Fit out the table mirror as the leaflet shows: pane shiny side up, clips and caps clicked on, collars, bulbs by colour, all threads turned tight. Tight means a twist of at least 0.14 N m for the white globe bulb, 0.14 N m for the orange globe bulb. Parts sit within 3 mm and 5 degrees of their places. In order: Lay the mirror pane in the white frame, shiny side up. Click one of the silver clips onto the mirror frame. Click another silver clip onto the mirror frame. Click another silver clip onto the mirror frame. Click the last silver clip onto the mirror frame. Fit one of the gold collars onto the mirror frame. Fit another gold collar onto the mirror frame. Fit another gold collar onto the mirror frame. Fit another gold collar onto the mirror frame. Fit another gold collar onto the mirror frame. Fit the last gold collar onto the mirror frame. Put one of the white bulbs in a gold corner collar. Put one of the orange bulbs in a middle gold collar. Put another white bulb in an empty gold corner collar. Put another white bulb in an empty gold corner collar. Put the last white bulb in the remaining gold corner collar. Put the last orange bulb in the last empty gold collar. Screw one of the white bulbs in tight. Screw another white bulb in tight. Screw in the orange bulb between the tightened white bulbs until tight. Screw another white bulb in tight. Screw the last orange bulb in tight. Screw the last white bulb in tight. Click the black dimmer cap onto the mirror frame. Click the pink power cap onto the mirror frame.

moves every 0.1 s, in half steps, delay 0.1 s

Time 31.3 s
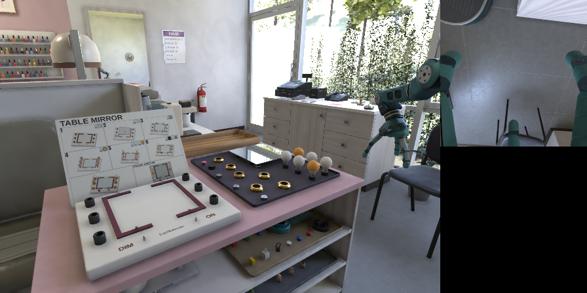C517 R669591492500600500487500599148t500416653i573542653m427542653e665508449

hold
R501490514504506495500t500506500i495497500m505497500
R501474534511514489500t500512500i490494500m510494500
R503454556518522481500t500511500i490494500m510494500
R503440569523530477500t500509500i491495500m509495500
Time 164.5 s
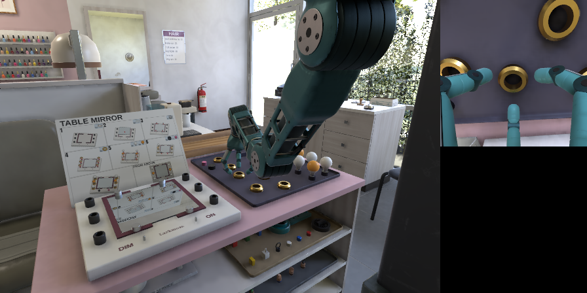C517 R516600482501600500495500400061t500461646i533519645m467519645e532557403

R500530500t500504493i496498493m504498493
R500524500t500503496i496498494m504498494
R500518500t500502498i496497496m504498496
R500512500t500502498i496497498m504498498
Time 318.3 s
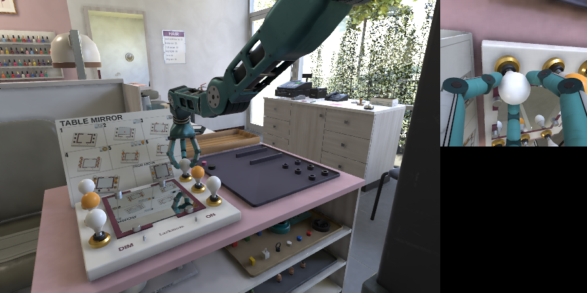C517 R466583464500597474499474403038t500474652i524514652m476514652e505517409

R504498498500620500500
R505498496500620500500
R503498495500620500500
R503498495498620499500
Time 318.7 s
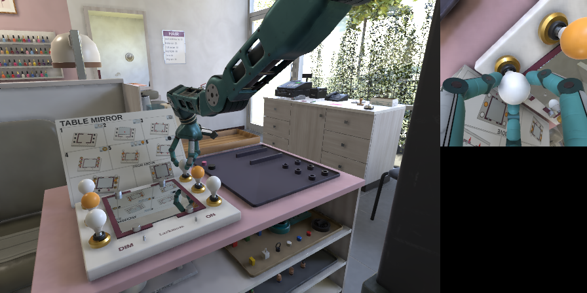C517 R466584464480596483427474437038t500474652i524514652m476514652e504515409

R501498494498620499500
R501498494498620499500
R499498495500620500500
R499498495500620500500
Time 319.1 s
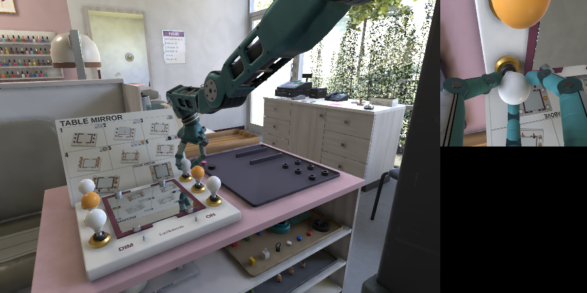C517 R466584463474597501404474503038t500474652i524514652m476514652e503513411

R498498496500620500500
R496498495499620502500
R495498497499620502500
R495498497499620502500
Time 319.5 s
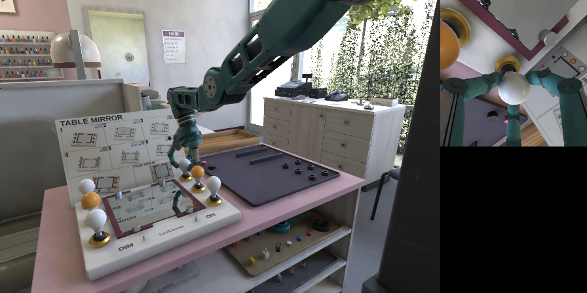C517 R466584463486596522447474581038t500474652i524514652m476514652e503511412

R496498500499620502500
R496498500500620500500
R495498501500620500500
R495498501502620501500
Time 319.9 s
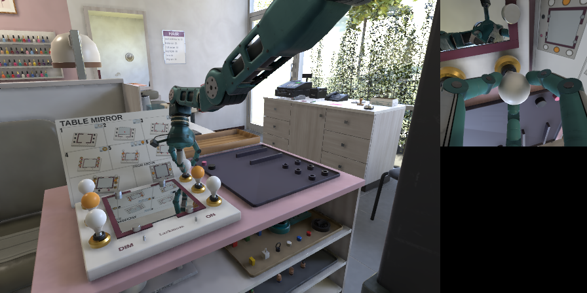C517 R466584463505597526516474595038t500474652i524514652m476514652e503512412

R496498502502620501500
R498498503502620501500
R498498503502614501500
R498498503502596501500
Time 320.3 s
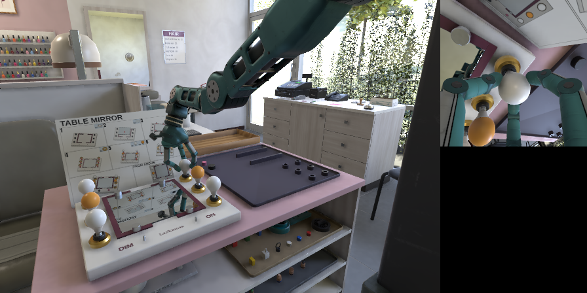C517 R466584463524596511587474542038t500474652i524514652m476514652e505515410

R499498502502572501500
R499498502502538501500
R500498500500514500500
R498498499500502500500
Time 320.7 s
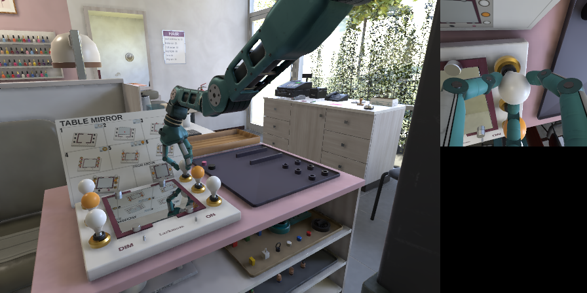C517 R466584463526597500597474502038t500474652i524514652m476514652e505516410

hold
Rt500508497i487493495m513493495
Rt500503499i495498498m505497498
R500498500500498500500t500499500i501500500m499500500
R500498500500494500500t500499500m499501500
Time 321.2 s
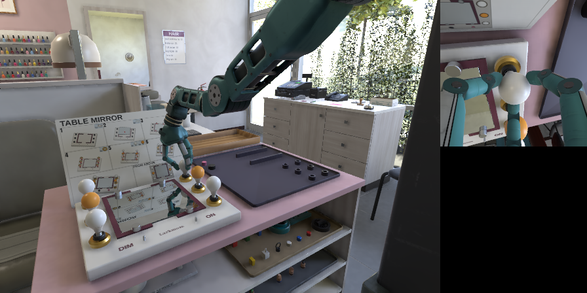C517 R465584463526597500597474502039t500474652i525514652m476514653e505516410

R500498500500488500500t500498500i501501500m499501500
R501500498500470500500t500498500i502501500m498501500
R502500497500450500500t500495500i504502500m496502500
R502500497500420500500t500495500m496502499
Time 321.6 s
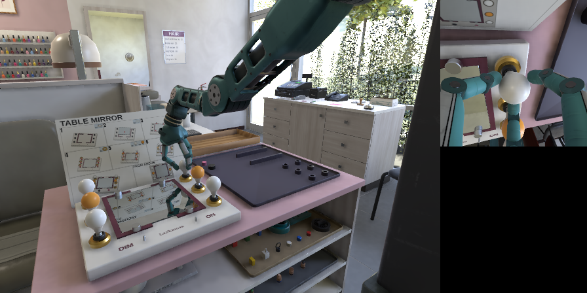C517 R465584463525597504595474516044t500471652i527516653m473516653e505516410

R502500497500396500500
R503500495500384500500t500497501m499501500
R505500496498380499500
R504500498499380497500
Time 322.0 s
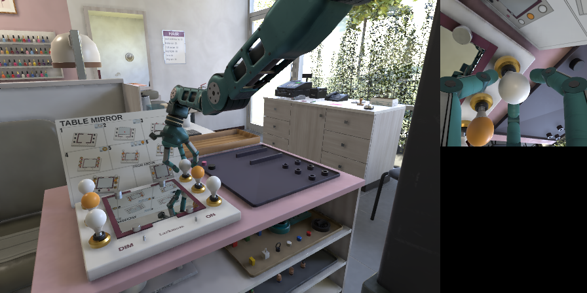C517 R466584463516597521560474575053t500466652i530517653m470517652e505514411

R503500499500382500500
R504500498500382500500
R504500500498382499500
R503500502498382499500
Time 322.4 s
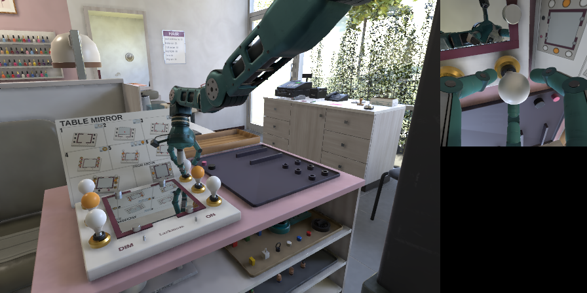C517 R466584463498596526494473596053t500465653i530517653m470517653e504513411

R503498502500382500500
R502500501500382500500
R502500501501380498500
R501498503501380498500
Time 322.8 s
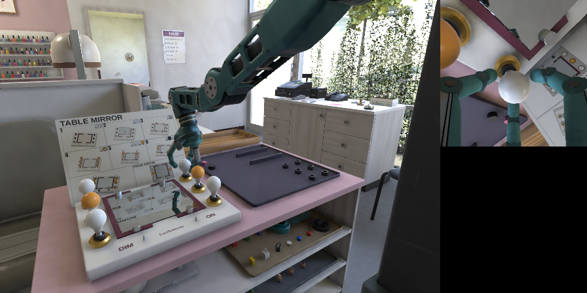C517 R466584463477596514419474552053t500465653i530517653m470517653e503511412

R499500502501380498500
R498500503500380500500
R498500503500380500500
R498500503500380500500
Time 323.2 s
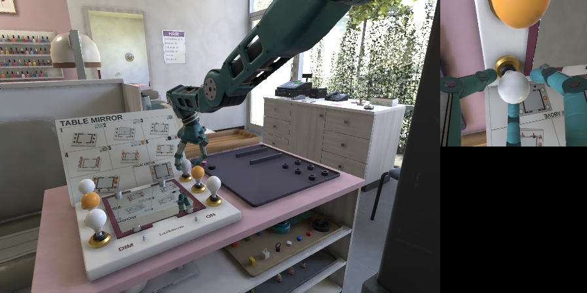C517 R466584463475596492408473473053t500465653i530517653m470517653e503513411

R496500502501382498500
R497500501503382499500
R496500502502382501500
R497502501500382500500
